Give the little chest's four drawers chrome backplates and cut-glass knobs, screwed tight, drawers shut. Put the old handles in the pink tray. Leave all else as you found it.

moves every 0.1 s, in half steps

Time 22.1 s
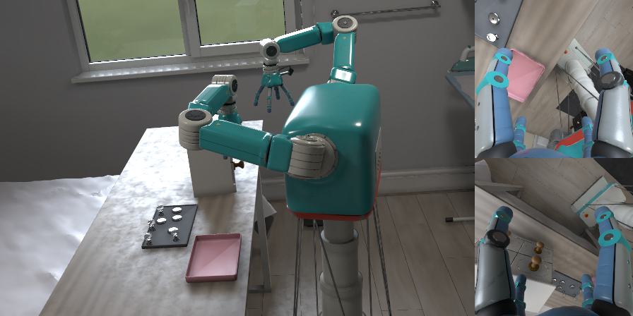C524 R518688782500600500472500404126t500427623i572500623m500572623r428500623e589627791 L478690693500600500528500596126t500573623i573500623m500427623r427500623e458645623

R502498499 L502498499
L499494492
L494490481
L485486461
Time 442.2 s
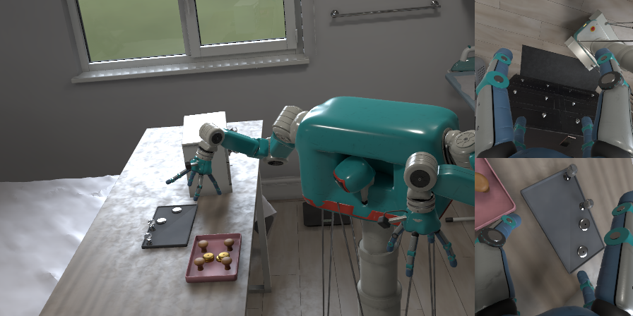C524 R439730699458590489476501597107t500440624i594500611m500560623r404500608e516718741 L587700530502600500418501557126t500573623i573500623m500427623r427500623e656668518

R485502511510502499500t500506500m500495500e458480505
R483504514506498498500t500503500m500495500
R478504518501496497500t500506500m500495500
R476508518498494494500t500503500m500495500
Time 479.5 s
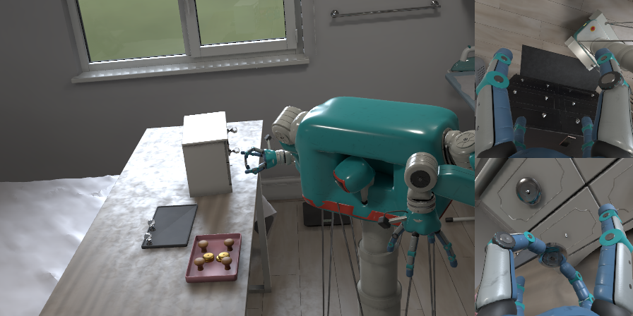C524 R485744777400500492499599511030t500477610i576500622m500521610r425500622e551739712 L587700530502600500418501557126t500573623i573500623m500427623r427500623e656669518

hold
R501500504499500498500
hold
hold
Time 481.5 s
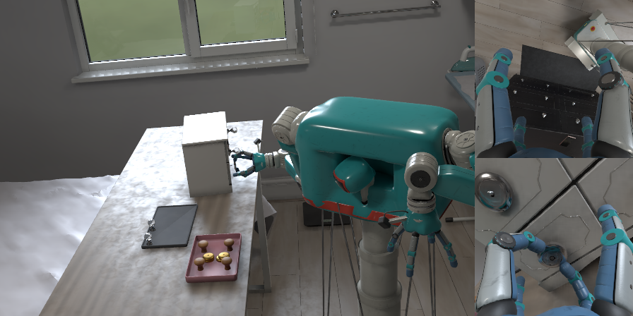C524 R474747780400503497502599510030t500477612i575500622m500520610r425500622e545740714 L587700530502600500418501557126t500573623i573500623m500427623r427500623e656669518

R490500501
R494500502
R496500501
R499500503
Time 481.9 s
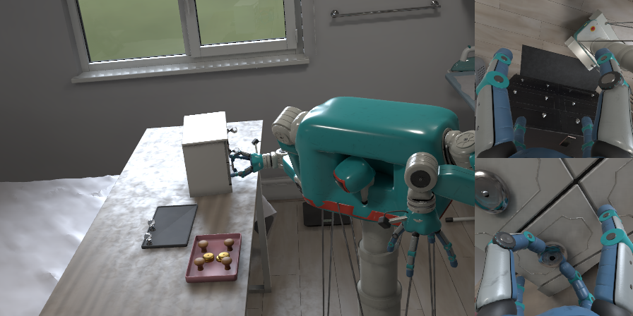C524 R471747780400503497503599510030t500477612i575500622m500520610r425500622e544740714 L587700530502600500418501557126t500573623i573500623m500427623r427500623e656669518

hold
hold
R497500503t500510493m500486491
R492500502t500508495m500489494
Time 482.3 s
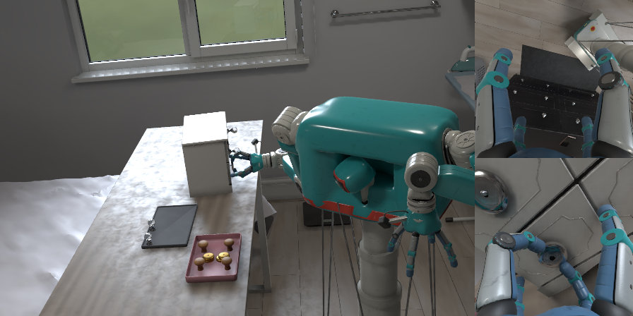C524 R471747780400503497503599510030t500477612i575500622m500520610r424500621e544740714 L587700530502600500418501557126t500573623i573500623m500427623r427500623e656669518

R490500501t500507496m500492495
R488500502t500505497m500493496
Rm500494496
R490500503t500503498m500496498r502500501
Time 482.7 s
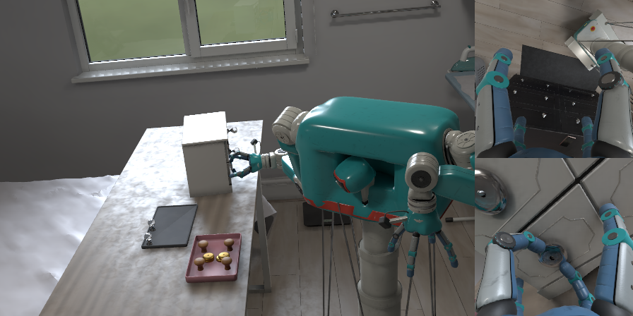C524 R470747780400503498503599510030t500477611i577500621m500520610r422500620e544740714 L587700530502600500418501557126t500573623i573500623m500427623r427500623e656669518

Rt500501499i499500500m500498499r501500501
Rt500499500m500501500r501500500
Rt500498500m500502500
Rt500496500m500504500
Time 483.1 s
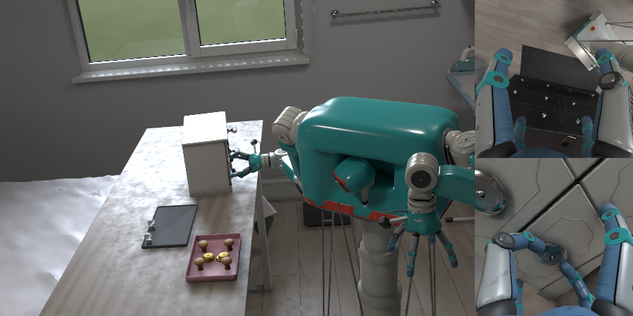C524 R470747780400503499503599510031t500476611i577500620m500521610r421500620e544740713 L587700530502600500418501557126t500573623i573500623m500427623r427500623e656669518

Rt500495500i499500501m500505500r501500501
Rt500495500i509500496m500507501r493500497
Ri515500492r489500494
Rt500496501i514500492m500507503r487500492
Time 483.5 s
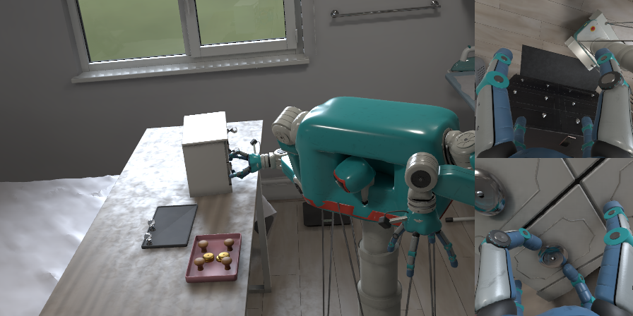C524 R470747780400503499503599510042t500471611i581500619m500526610r418500618e543740713 L587700530502600500418501557126t500573623i573500623m500427623r427500623e656669518

R505500503500496500500t500496502i513500491r489500492
R518498505501494502500t500497501i511500491m500504502r493500494
R538496507499494503500t500498502i506500495
R551492509499494504500t500500501i502500498r498500498
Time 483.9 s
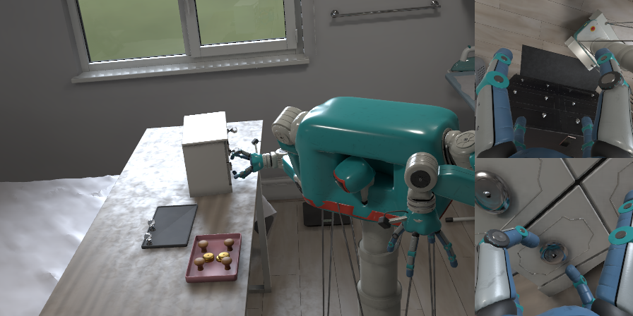C524 R471747780400502496501599510051t500467612i597500608m500532613r406500610e545739715 L587700530502600500418501557126t500573623i573500623m500427623r427500623e656669518

R553490508i499500501r497500497
R546490506501496502500r497500497
R528494503r497500497
hold
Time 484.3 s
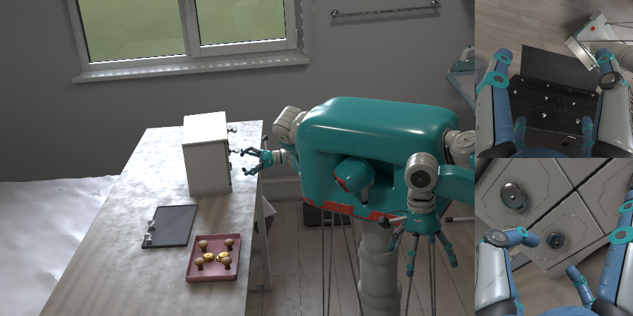C524 R482745781400500493499599511051t500468614i597500608m500532613r407500612e549738716 L587700530502600500418501557126t500573623i573500623m500427623r427500623e656669518

hold
R501498504
hold
hold
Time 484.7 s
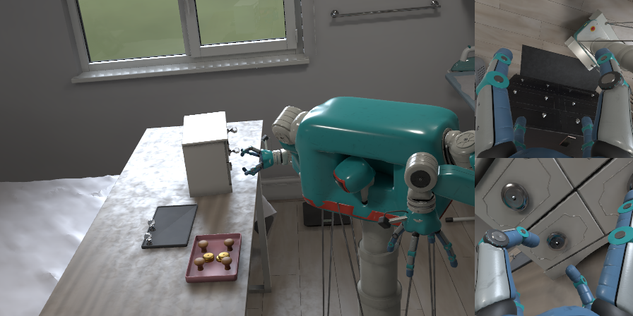C524 R482744781400500493499599511051t500468614i596500608m500532613r407500612e549738716 L587700530502600500418501557126t500573623i573500623m500427623r427500623e656669518

hold
hold
hold
hold
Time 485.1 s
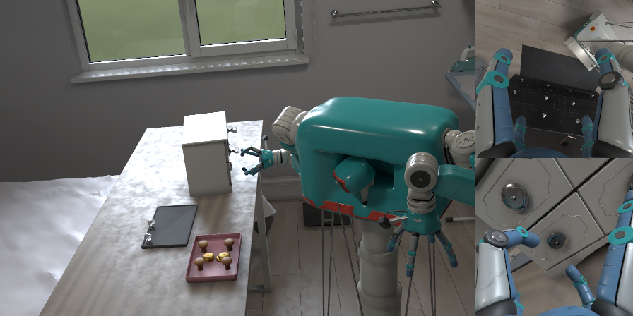C524 R482744781400500493499599511051t500468614i596500608m500532613r407500612e549738716 L587700530502600500418501557126t500573623i573500623m500427623r427500623e656669518

Rt500497502i498500502m500503503r498500499
Rt500486508i492500506m500513508r505500503
Rt500474510i484500511m500528511r513500508
Rt500467508i479500513m500534508r518500511
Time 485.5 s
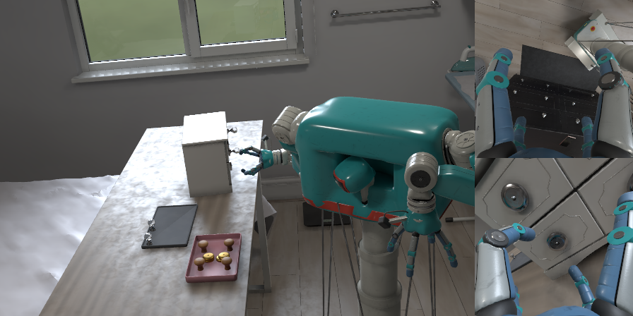C524 R482744781400500493499599511065t500460619i592500612m500539618r409500613e549738716 L587700530502600500418501557126t500573623i573500623m500427623r427500623e656669518

Rt500475503i483500509m500529502r516500508
Rt500483499r510500505
Ri495500502m500507499
hold
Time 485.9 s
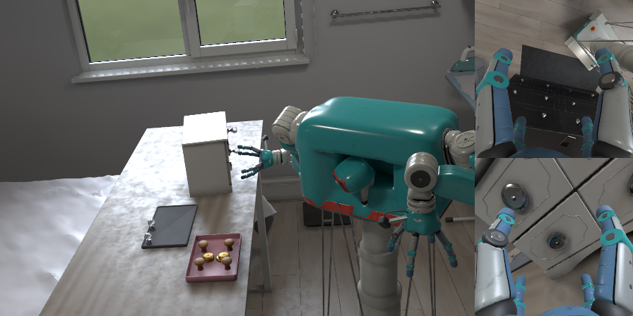C524 R482744781400500493499599511126t500430624i574500622m500571623r426500622e549738716 L587700530502600500418501557126t500573623i573500623m500427623r427500623e656669518

hold
hold
hold
hold
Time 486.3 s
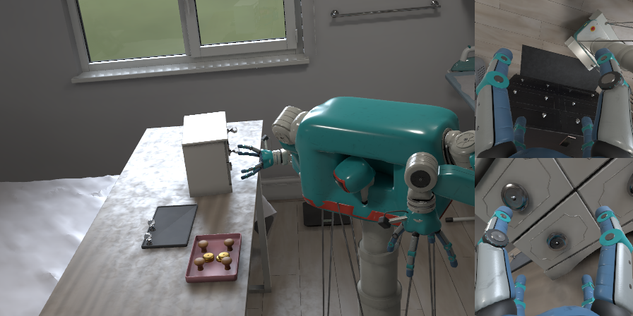C524 R482744781400500493499599511126t500427623i573500623m500573623r427500623e549738716 L587700530502600500418501557126t500573623i573500623m500427623r427500623e656669518

hold
hold
hold
hold
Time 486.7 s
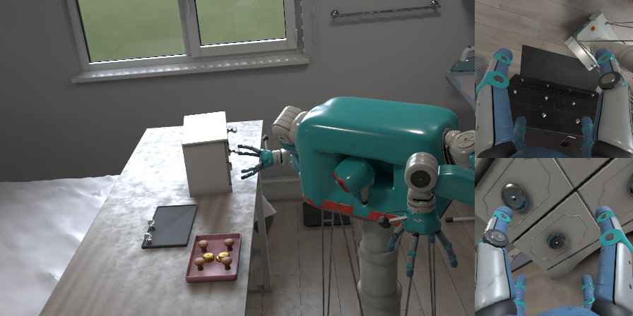C524 R482744781400500493499599511126t500427623i573500623m500573623r427500623e549738716 L587700530502600500418501557126t500573623i573500623m500427623r427500623e656669518

hold
R511496494503496497500t500505500i495500500m500495500r505500500
R522488482509490495500t500506500i494500500
R537478465516480491500r505500500
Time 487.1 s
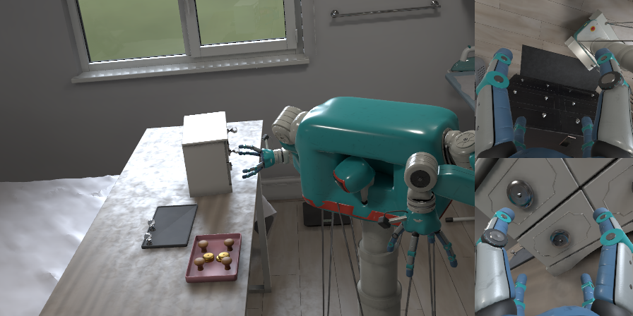C524 R484743779401502489501599514125t500431623i569500623m500569624r431500623e551737716 L587700530502600500418502557126t500573623i573500623m500427623r427500623e656669518

R546468447523472486500t500504500i495500500m500493500r505500500e543496476
R549460430528466483500t500503500i495500500m500496500r505500500e548492472
R543456419534460481500t500507500i495500500m500492500r505500500e550490471
R526452412539458483500t500506500i495500500m500496499r504500500e539492477
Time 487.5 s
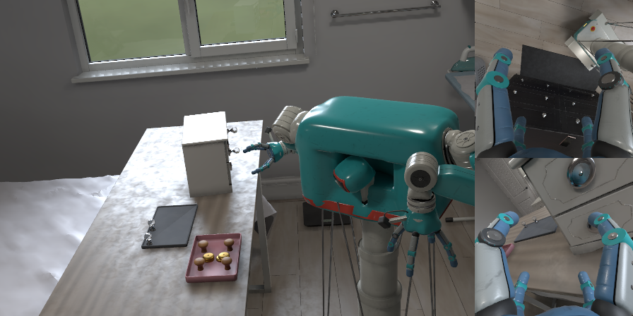C524 R492737765406517471507595531115t500435623i564500623m500564624r436500623e561734713 L587700530502600500418502557126t500573623i573500623m500427623r427500623e656668518

R506454408539456485500t500506500i495500500r505500500e512506477
R485456408542458486500t500504500i495500500m500496500r505500500e498508486
R467458410542460488500t500504500i495500500m500495500r505500500e500500500
R449464415541462489500t500504500i495500500m500494500r505500500e505486522
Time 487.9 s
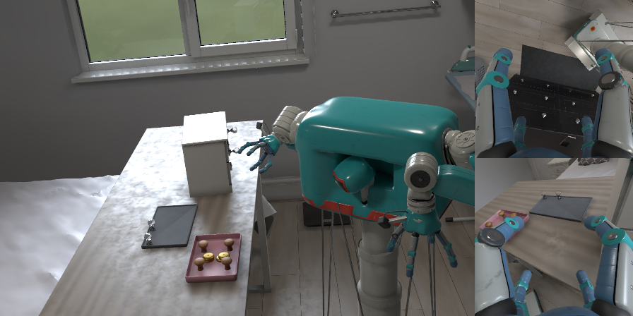C524 R491728745421540453504579561103t500443623i558500623m500559623r441500623e564734712 L587700530502600500418502557126t500573623i573500623m500427623r427500623e656668518

R432470421541464491500t500505500i495500500m500495500r505500500e492482540
R418476430540466493500t500501500i495500500m500495500r505500500
R410482437538468494500t500505500i495500500m500495500r505500500
R402488445536472495500t500506500i495500500m500495500r505500500e419484575
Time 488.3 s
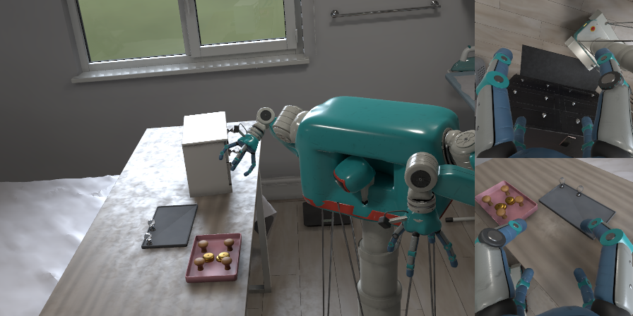C524 R473723726440562450488555583092t500447623i552500623m500552623r447500623e557730723 L587700530502600500418501557126t500573623i573500623m500427623r427500623e656668518

R399494455536474495500i495500500m500495500r505500500e405476577
R397500462536476495500t500506500i495500500m500495500r505500500
R393504468534478495500i495500500m500495500r505500500
R390510473534478495500t500506500i495500500m500495500r505500500
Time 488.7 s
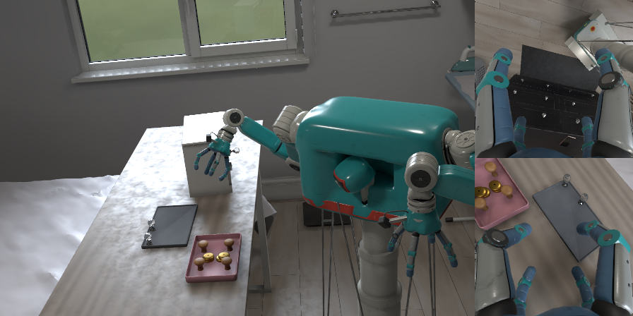C524 R450723717452577458473532591079t500454623i546500623m500547623r453500623e536725737 L587700530502600500418501557126t500573623i573500623m500427623r427500623e656668518

R391514476534478493500t500503500i495500500m500495500r505500500
R393518480534478493500t500504500i495500500m500495500r505500500
R392522485535478491500t500505500i495500500m500495500r505500500
R392528485534478489500i495500500m500495500r505500500
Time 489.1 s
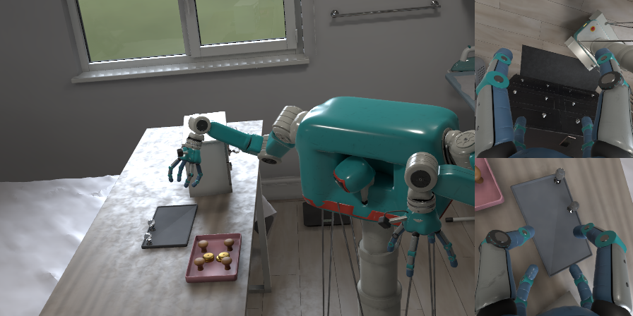C524 R426728712464589472459511590069t500459623i541500623m500541623r458500623e510716742 L587700530502600500418501557126t500573623i573500623m500427623r427500623e656668518

R395534481534478487500t500505500i495500500m500495500r505500500
R403540475534474481500t500504500i495500500m500495500r505500500
R411542466532472475500t500502500i498500500m500498500r502500500
R430542460527472472500t500505499i493500499m500493499r508500499
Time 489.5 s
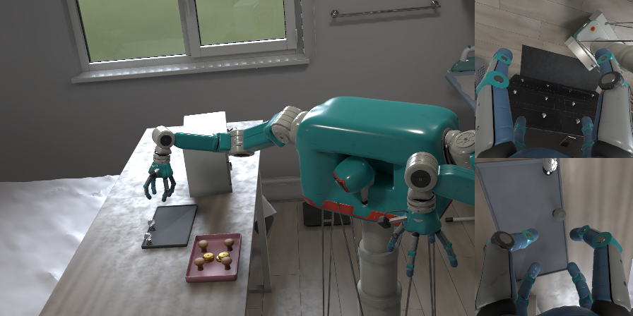C524 R405737706482598490442498582059t500464623i536500623m500536623r463500623e483704735 L587700530502600500418501557126t500573623i573500623m500427623r427500623e656668518

R452536457521474474500t500502500i498500500m500498500r502500500
R474526464514480479500t500505499i493500499m500493499r507500499
R489514474508486485500t500499500i501500500m500501500r499500500
R499506485
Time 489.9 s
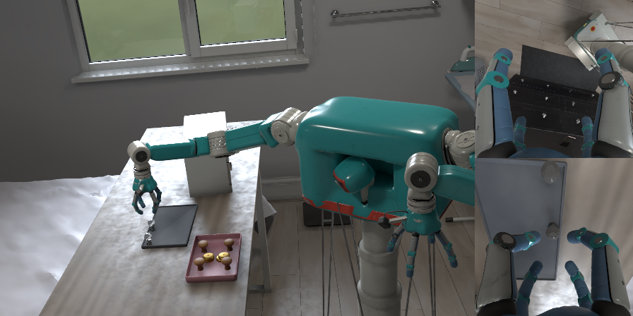C524 R397744698499600500430499571051t500468623i532500623m500532623r468500623e468698722 L587700530502600500418501557126t500573623i573500623m500427623r427500623e656668518

hold
hold
hold
hold
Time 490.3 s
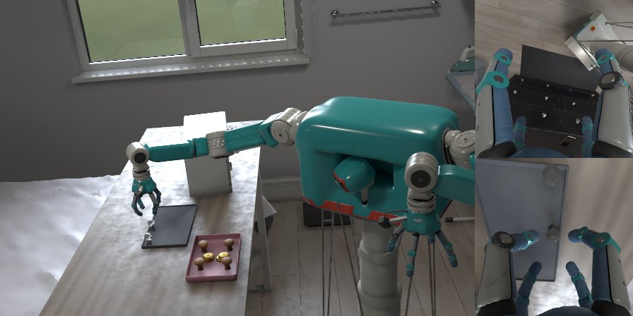C524 R397744698500600500429500571055t500466623i534500623m500534623r466500623e468698722 L587700530502600500418501557126t500573623i573500623m500427623r427500623e656668518

hold
R506498500
hold
hold
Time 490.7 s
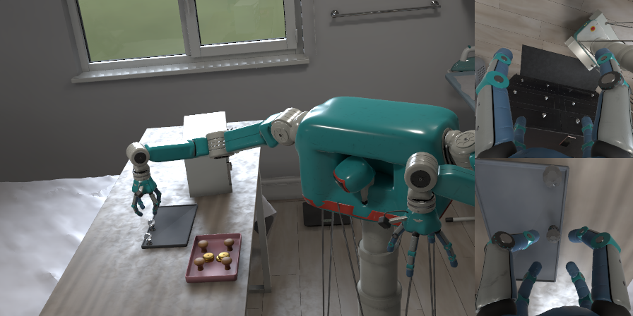C524 R398744697500600500429500571055t500466623i534500623m500534623r466500623e468698722 L587700530502600500418501557126t500573623i573500623m500427623r427500623e656668518

R504498501
hold
hold
R504504501t500501500i499500500m500499500r502500500
R505512503t500504499i493500499m500493499r507500499
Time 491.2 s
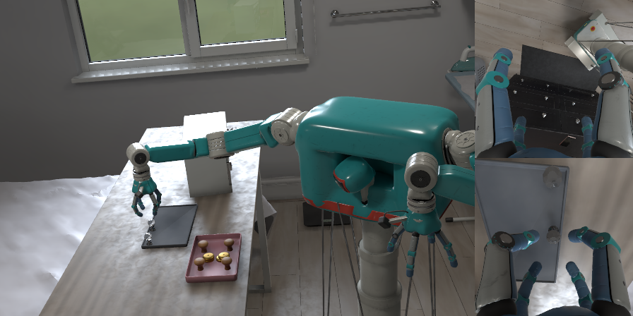C524 R398745697500600500429500571055t500466623i534500623m500534623r466500623e468698722 L587700530502600500418501557126t500573623i573500623m500427623r427500623e656668518

R505522503t500504500i496500500m500496500r504500500
R505528503t500504501i496500501m500496501r504500501
R505530503t500503501i497500501m500497501r503500501
R505530503t500504501i496500501m500496501r504500501
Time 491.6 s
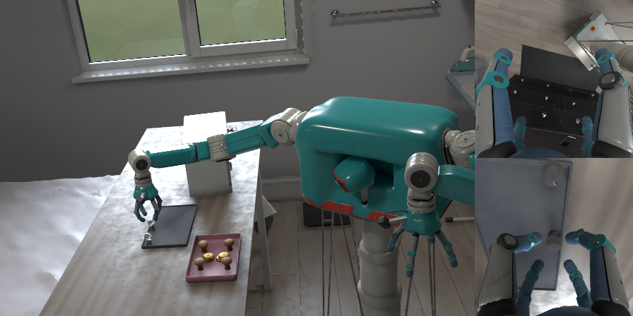C524 R398752698500600500430500571045t500471623i529500623m500529623r471500623e469701721 L587700530502600500418501557126t500573623i573500623m500427623r427500623e656668518

R505528503t500501500i498500500m500498500r502500500
R503524503t500505499i493500498m500493498r508500498
R503516503t500502500i498500500m500498500r502500500
R504508501t500505499i494500498m500494498r506500498
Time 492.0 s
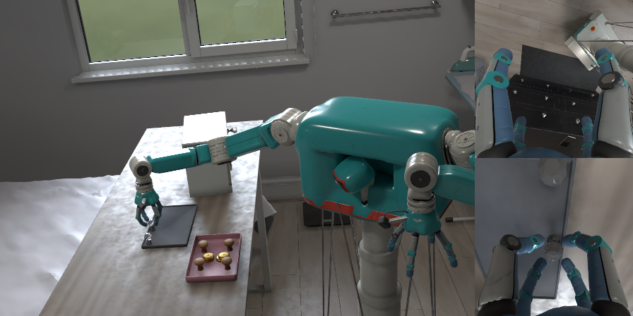C524 R398757698500600500429500571037t500475623i524500623m500524623r476500623e469703720 L587700530502600500418501557126t500573623i573500623m500427623r427500623e656668518

R504502501t500499500i501500500m500501500r499500500
Rt500500501i501500500m500501500r499500500
Rt500499500i502500501m500502501
R505498503t500504500i498500501m500498501r503500501
Rt500506500i491500501m500491501
Rt500505500i496500500m500496500r504500500
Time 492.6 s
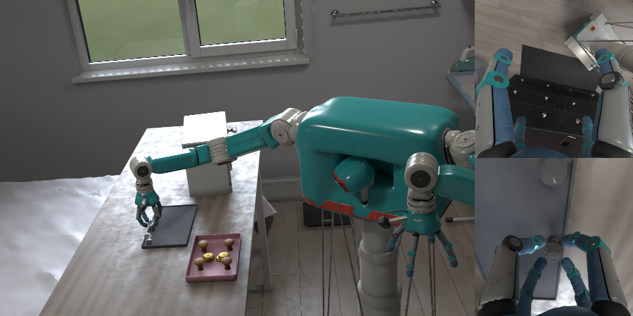C524 R398757698500600500429500571032t500478623i523500623m500523623r477500623e470703720 L587700530502600500418501557126t500573623i573500623m500427623r427500623e656668518

Rt500505500i495500500m500495500r505500500
Rt500505500i496500500m500496500r505500500
Rt500501499i497500499m500497499r502500499
Rt500503498i493500497m500492497r506500497
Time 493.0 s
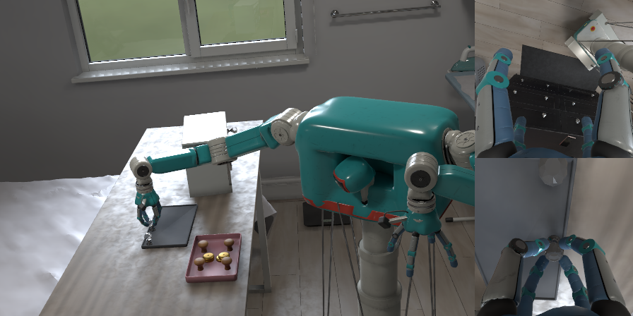C524 R398757698500600500429500571023t500482623i518500624m500519624r481500624e470703720 L587700530502600500418501557126t500573623i573500623m500427623r427500623e656668518

Rt500506496i488500494m500488494r511500494
Ri490500495m500490495r510500495
Rr509500496
Rt500505498
hold
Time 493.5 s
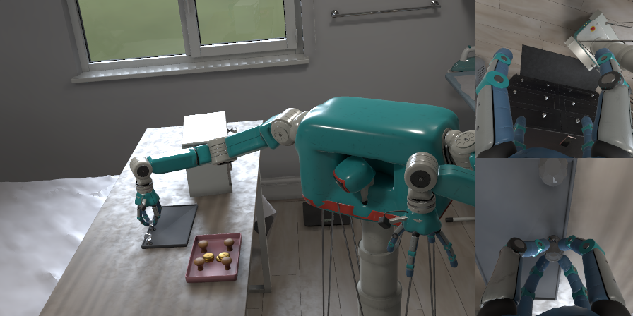C524 R398757698500600500429500571021t500483622i517500623m500517623r482500622e470703720 L587700530502600500418501557126t500573623i573500623m500427623r427500623e656668518

hold
R504486501
R504472501
R503456501
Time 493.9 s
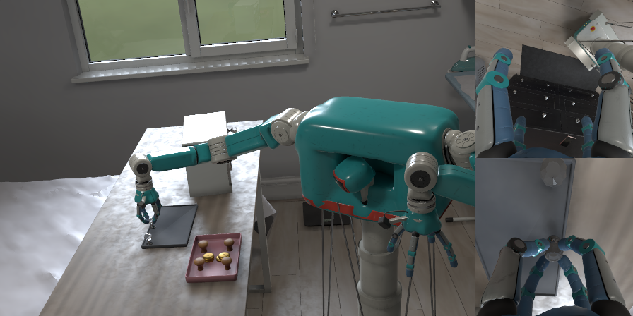C524 R398753698500600500429500571021t500483622i517500623m500517623r482500622e469703721 L587700530502600500418501557126t500573623i573500623m500427623r427500623e656668518

R503446503
R505450503
R506462504
R510470511501496502500
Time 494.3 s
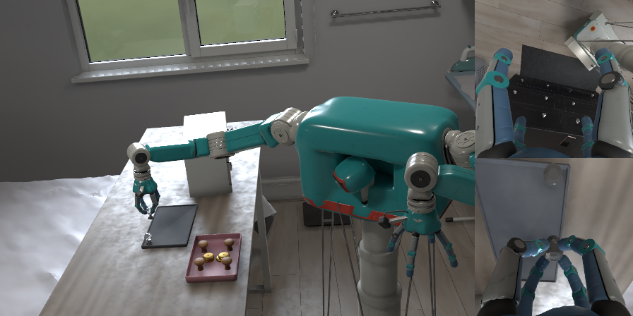C524 R398744698499600500429499571021t500483622i517500623m500517623r482500622e469699722 L587700530502600500418501557126t500573623i573500623m500427623r427500623e656668518

R516470524500492506500
R529456545497488511500
R545442561497484518500
R560432569499480521500
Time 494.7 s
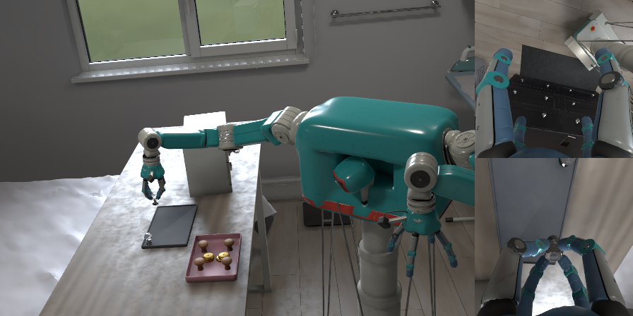C524 R405734708489599499423492563021t500483622i517500623m500517623r482500622e477697733 L587700530502600500418502557126t500573623i573500623m500427623r427500623e656668518

R572424573497478524500t500506497i490499495m499490495r510499496
R582424570498478526500t500507497i488499494m499488494r511499495
R589428566500478527500t500508496i487499493m499487493r513499494
R596432561500480527500i487499493r513499494
